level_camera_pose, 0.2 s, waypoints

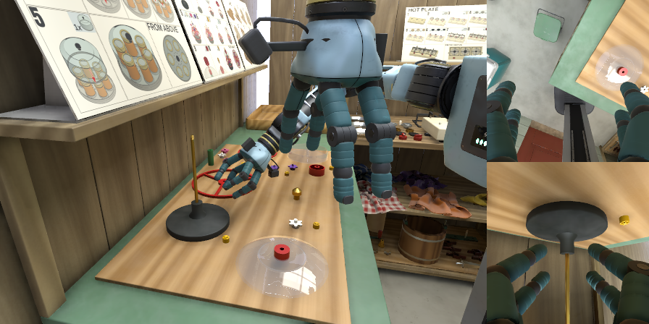R -43 328 689, -72 60 -36, 45 0 -90, 44, tips 19 -30 131, 19 30 131, -19 30 131, -19 -30 131. L 86 112 294, 0 100 0, -25 0 97, 112, tips 19 66 131, 19 -66 131, -19 -66 131, -19 66 131. Base. Camera 427, 0 36 93, 100 1 0
R489582422428560464545500410044t500500500i500500500m500500500r500500500 L521528324500600500475500597112t500500500i500500500m500500500r500500500 B500500500

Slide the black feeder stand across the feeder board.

R480587417424557469538500408044r500499500 L522528324500600500475500597112 B499499500
